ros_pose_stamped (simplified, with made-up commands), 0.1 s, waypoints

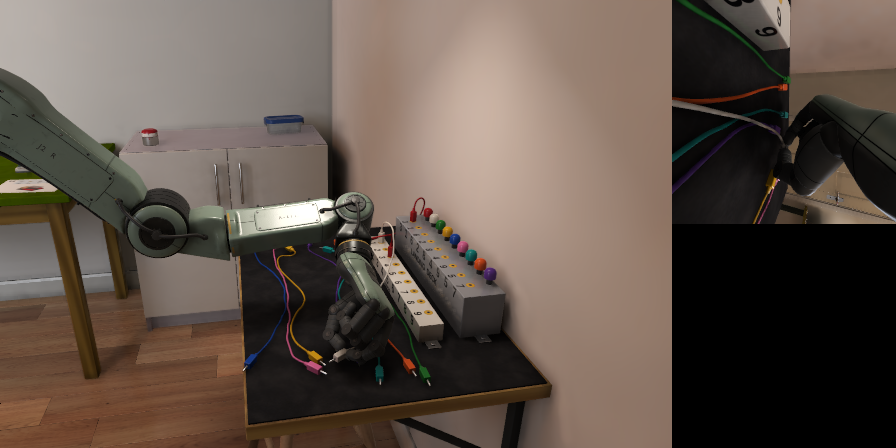R 625 -209 18, -63 -37 -68, 47 -88 4, 0, tips 22 44 128, 24 70 130, 8 54 76, -13 52 68. Base. Camera 443 -872 529, 24 90 -38, 97 -25 0
pose: {position: {x: 0.6252, y: -0.2095, z: 0.0181}, orientation: {x: 0.892, y: 0.216, z: -0.381, w: 0.113}}
gripper: {position: 0.0000}
thumb: {thumb_x: 0.0219, thumb_y: 0.0442, thumb_z: 0.1275}
index: {index_x: 0.0243, index_y: 0.0702, index_z: 0.1300}
middle: {middle_x: 0.0083, middle_y: 0.0536, middle_z: 0.0759}
ring: {ring_x: -0.0134, ring_y: 0.0521, ring_z: 0.0676}
base: {forward: 0.0000, left: 0.0000, turn_left: 0.000}

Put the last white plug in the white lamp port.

pose: {position: {x: 0.6450, y: -0.1733, z: 0.0581}, orientation: {x: 0.923, y: 0.214, z: -0.306, w: 0.098}}
thumb: {thumb_x: 0.0239, thumb_y: 0.0542, thumb_z: 0.1230}
index: {index_x: 0.0262, index_y: 0.0591, index_z: 0.1240}
middle: {middle_x: 0.0083, middle_y: 0.0545, middle_z: 0.0744}
ring: {ring_x: -0.0134, ring_y: 0.0526, ring_z: 0.0661}
base: {forward: 0.0000, left: 0.0000, turn_left: 0.001}
